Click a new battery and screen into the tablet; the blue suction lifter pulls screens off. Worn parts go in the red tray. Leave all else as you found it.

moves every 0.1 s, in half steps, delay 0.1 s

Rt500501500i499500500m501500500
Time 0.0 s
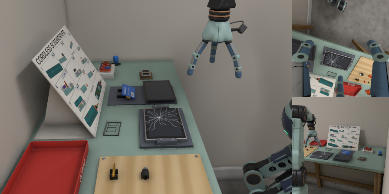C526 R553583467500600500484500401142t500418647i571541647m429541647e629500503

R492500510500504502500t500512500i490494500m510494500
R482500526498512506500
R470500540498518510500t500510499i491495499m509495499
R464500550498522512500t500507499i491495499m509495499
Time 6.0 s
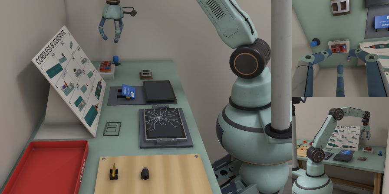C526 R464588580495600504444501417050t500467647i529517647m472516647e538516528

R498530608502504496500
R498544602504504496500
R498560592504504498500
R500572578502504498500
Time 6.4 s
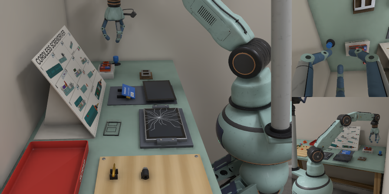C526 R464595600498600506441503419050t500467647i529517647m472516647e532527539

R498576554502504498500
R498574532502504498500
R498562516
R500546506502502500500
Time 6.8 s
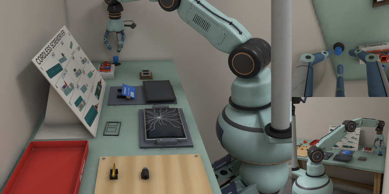C526 R463611610500600506439504421050t500467647i529517647m472516647e528540548

R500526502
hold
hold
hold
R492508504504500500500
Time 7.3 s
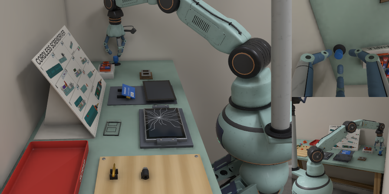C526 R463616611500600507439505421050t500467647i529517647m472516647e527542549

R486520508508500500500t500501500i499499500m501500500
R488538508t500506498i493496498m507496498
R496548506t500504500i497498500m503498500
R500548506t500511497i488493496m513493496
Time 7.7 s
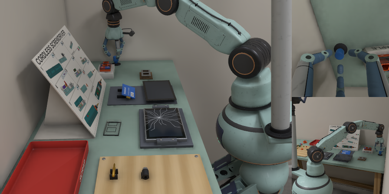C526 R461620612500599510439508421046t500469646i527515646m473515646e525545549

R502540504t500499500i500500501m500500501
R500522502t500498501i502501501m497502501
Ri505503502
hold
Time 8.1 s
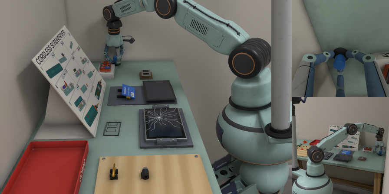C526 R461628613500599510439508421039t500472646i523513646m477514646e524548550

hold
Rt500505500i496498500m505497500
R502498500t500511500i491495500m510494500
Rt500509500i492496500m508495500
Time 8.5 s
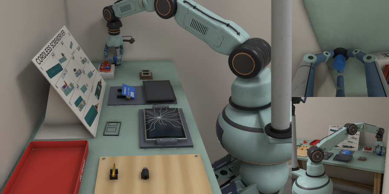C526 R461628613500599510439508421037t500474647i523513647m477513647e524548550

Rt500510496i488493495m511493495
Rt500521488i474485483m526485483
Rt500531479i464479469m537479468
Rt500531479i463478467m538478466
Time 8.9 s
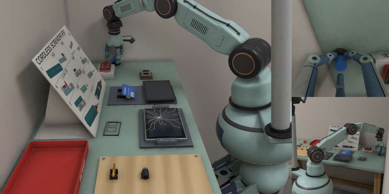C526 R461628613500599510439508421019t500484644i515509645m485509645e525547550

hold
Rt500530480i464479468m537479467
hold
Rm537480467
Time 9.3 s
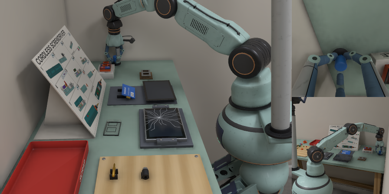C526 R461628613499599510439508421018t500484644i514509644m485508645e525547550

hold
R500496500
R500474498
R504450494500498500500
R516434474498496500500
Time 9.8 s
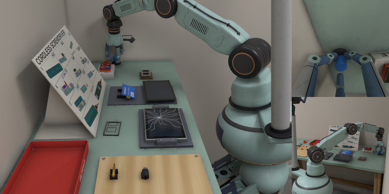C526 R461624613499599510439508421018t500484644i515509644m485508645e525545549

R530434452496496500500
R542448430496496500500
R550468416496496500500
R554484410494496500500
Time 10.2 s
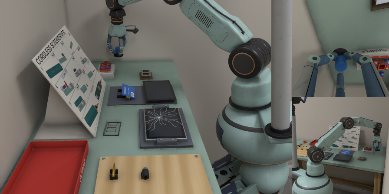C526 R467613603499600508441506420018t500484644i514509644m485508645e531531542

R556494408494496500500
R556500408494494500500
R556500408494494500500
R556500408494496500500
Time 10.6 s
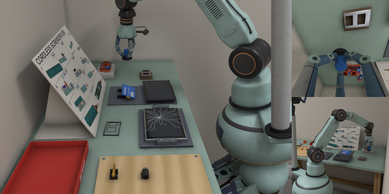C526 R481611581497600505444502417018t500484644i514509644m485508645e544511526

R554498408494496500500
R556498408494496500500
R556500406494494498500
R556500406494494498500
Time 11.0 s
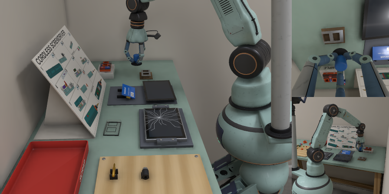C526 R492611563496600502447500415018t500484644i514509644m485508645e552503517

R554498408494496500500
R556498408494496500500
R556498408494496500500
R554500408494494500500
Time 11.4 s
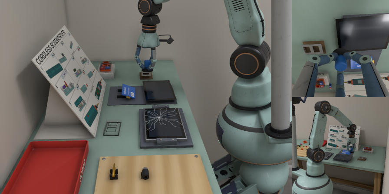C526 R505611540496600498450496413018t500484644i514509644m485508645e568496504

R554500410
R548498420496496500500
R538498436496496500500
R520500464
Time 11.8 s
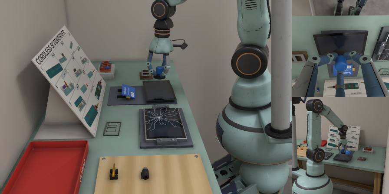C526 R516611524496600496453494412018t500484644i514509644m485508645e578493498

R506500488t500529481i464478468m538480466
hold
hold
R500500502498500500500 B499501500
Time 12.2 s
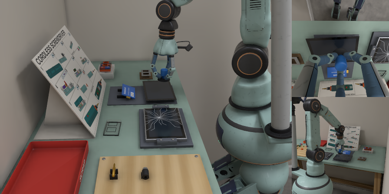C526 R518611519496600495453493412018t500484644i515509645m485509645e582493497

B498505500
B497512500
B496518500
B495523500
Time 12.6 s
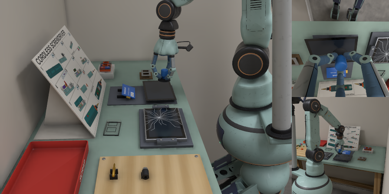C526 R519611516496600494453492412018t500484644i515509645m485509645e582493493

B494527500
B492531500
B492534501
B492536501
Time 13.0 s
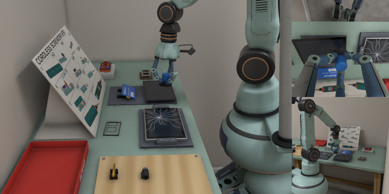C526 R519611506496600494453493412018t500484644i515509645m485509645e583493483

B491536500
B491534500
B492532500
B493530500
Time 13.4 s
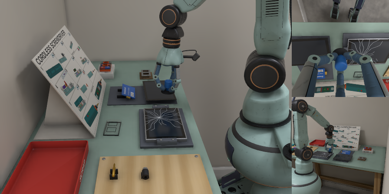C526 R521611489496600494454493412018t500484644i515509645m485509645e584493468

B494526500
B495522500
B496517500
B498510500
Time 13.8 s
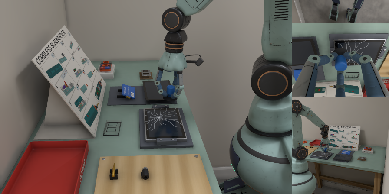C526 R522611476496600494454493412018t500484644i515509645m485509645e585493454

B499504501
hold
R500500502
hold
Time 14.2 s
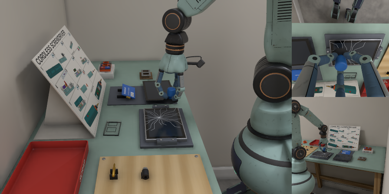C526 R522611475496600494454493412018t500484644i515509645m485509645e585493453

hold
hold
hold
R500520498
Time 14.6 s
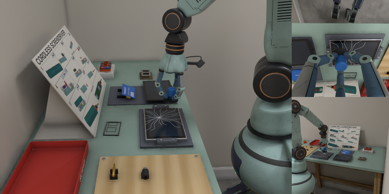C526 R522611475496600494454493412018t500484644i515509645m485509645e585493453

R500540498
R500546500
R500542500
R500532500502502500500
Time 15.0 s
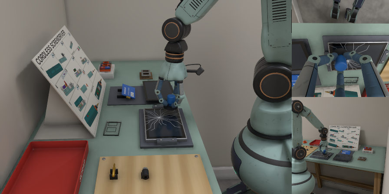C526 R522619474496600494454493412018t500484644i515509645m485509645e580493455

R500522500
R500516500500500500500
R500512498
R500504498502500500500t499528482i464478467m538480465
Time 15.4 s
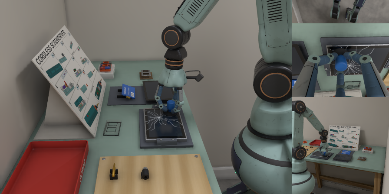C526 R522624474496600494453493412018t500484644i515509645m485509645e575494457

R500502498504500498500t500530480i463479467m536479467
R500496498506500496500
R500488498506500496500
R500480498
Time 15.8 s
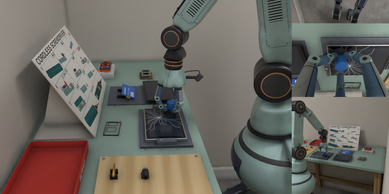C526 R522623474498600498453497412018t500484644i515508645m485509645e575494456

R500474498
R500470502496500504500
R500466504492500504500
R500478502492500504500
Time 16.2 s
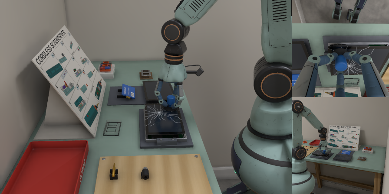C526 R522617474497600496454495412018t500484644i515509645m485509645e581493454

R500492500
hold
hold
R484500478
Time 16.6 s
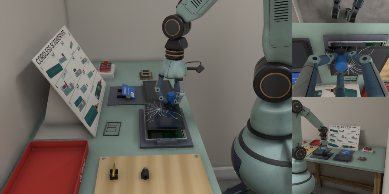C526 R522616474496600494454493412018t500484644i515509645m485509645e582493454

R466500452
R452500432
R444498422
R436500416
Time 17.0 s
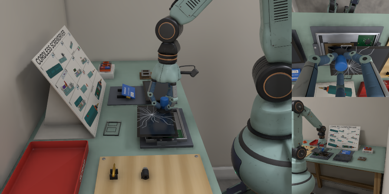C526 R512616461496600495454494412018t500484644i515509645m485509645e577494455

R430500412498502500500
R428500412
R426500414
R424500418
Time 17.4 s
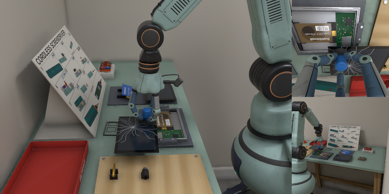C526 R497616443497600495453494412018t500484644i515509645m485509645e565497454

R422500422
R416500424
R414500430
R410500434
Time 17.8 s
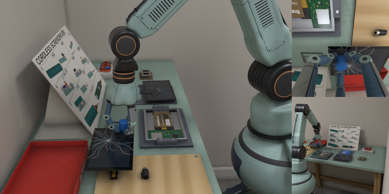C526 R479616426497600495453494412018t500484644i515509645m485509645e550504448

R406500442
R400500452
R398500464
R408500480
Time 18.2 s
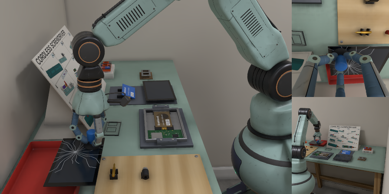C526 R458616416497600495453494412018t500484644i515509645m485509645e535516441

R420500492
R438500500i464478467m537480467
R454500504
R476498504
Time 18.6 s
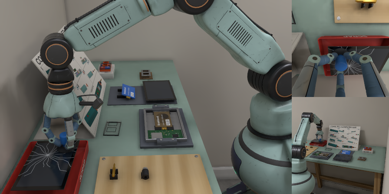C526 R444616415497600494453494412018t500484644i515509645m485509645e525525439

R492498502
hold
hold
hold
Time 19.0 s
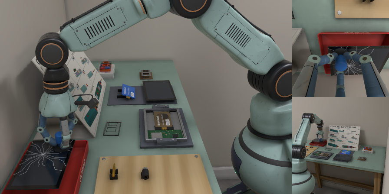C526 R443616415496600494453493412018t500484644i515509645m485509645e525526439

R504520508
R508540514
R506548512
R502542506
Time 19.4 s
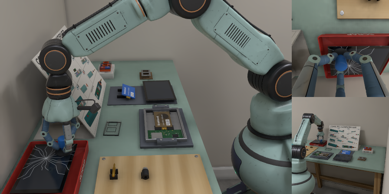C526 R444623417496600494453493412018t500484644i515509645m485509645e524527440

R500530502
R500520500502500500500
R498510496512500494500
R496502490522500488500
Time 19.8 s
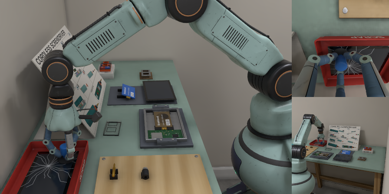C526 R444627417498600498453497412018t500484644i515509644m485508645e521530439

R494502488528500486500
R494502488530500484500
R496502490528500484500t500532477i464479468m537481468
R498502490524500488500
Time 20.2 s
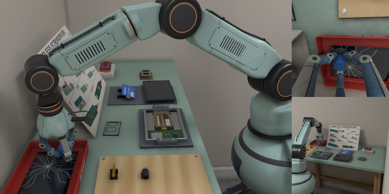C526 R443626416508598516453518413018t500483645i515508644m486508644e516540432

R500502494516500492500
hold
hold
hold
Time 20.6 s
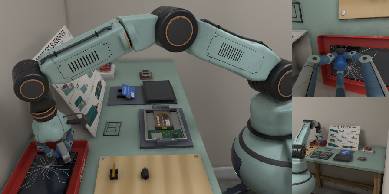C526 R443626415511597522454525415018t500484645i515508644m486508644e515544429

hold
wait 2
R500482500
R502458502
R514450512498500500500
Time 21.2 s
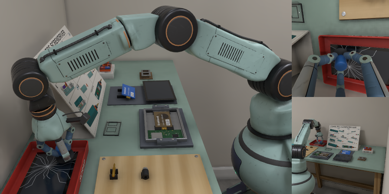C526 R443623415511597523454525415018t500484644i515508644m486509644e515544429

R530460522496500502500
R548478538494500504500
R566492550492500504500
R578496558492500504500
